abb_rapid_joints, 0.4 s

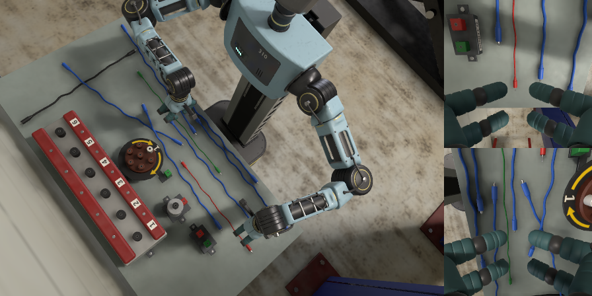R joints 69 28 -75 116 75 -102 84, 371 -46 176, 0 0 -100, 100 0 0, 20, tips 19 -18 109, 19 18 109, -19 18 109, -19 -18 109. L joints 19 74 -16 105 76 -98 19, 421 424 170, 0 0 -100, -100 1 0, 20, tips 19 18 109, 19 -18 109, -19 -18 109, -19 18 109. Torso joints 758. Base. Camera 710 322 1263, -33 -14 -93, -76 62 17
T_ROB_R: MoveAbsJ [68.6,28.1,-74.9,116.4,74.6,-102.4,84.2], vmax, fine, tool0;
T_ROB_R: g_MoveTo 19.7;
T_ROB_R: Set_thumb [18.6,-18.1,109.2];
T_ROB_R: Set_index [18.6,17.9,109.1];
T_ROB_R: Set_middle [-18.6,17.9,109.1];
T_ROB_R: Set_ring [-18.6,-17.9,109.0];
T_ROB_L: MoveAbsJ [19.4,73.7,-15.9,105.4,76.1,-97.8,18.5], vmax, fine, tool0;
T_ROB_L: g_MoveTo 20.1;
T_ROB_L: Set_thumb [18.6,18.3,109.0];
T_ROB_L: Set_index [18.6,-18.1,109.0];
T_ROB_L: Set_middle [-18.6,-17.7,109.2];
T_ROB_L: Set_ring [-18.6,17.7,109.2];
Set_torso [757.8];
Set_base [0.0,0.0,0.0];

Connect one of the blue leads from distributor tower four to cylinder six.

T_ROB_R: MoveAbsJ [68.6,28.1,-75.0,116.3,74.6,-102.3,84.2], vmax, fine, tool0;
T_ROB_R: g_MoveTo 19.6;
T_ROB_R: Set_thumb [18.6,-17.6,109.4];
T_ROB_R: Set_index [18.6,18.2,109.4];
T_ROB_R: Set_middle [-18.6,18.2,109.4];
T_ROB_R: Set_ring [-18.6,-18.2,109.4];
T_ROB_L: MoveAbsJ [2.3,78.0,-16.0,107.7,74.1,-80.8,20.0], vmax, fine, tool0;
T_ROB_L: g_MoveTo 19.8;
T_ROB_L: Set_thumb [18.6,17.6,109.3];
T_ROB_L: Set_index [18.6,-17.6,109.4];
T_ROB_L: Set_middle [-18.6,-17.9,109.4];
T_ROB_L: Set_ring [-18.6,17.9,109.4];
Set_base [0.2,0.2,0.0];
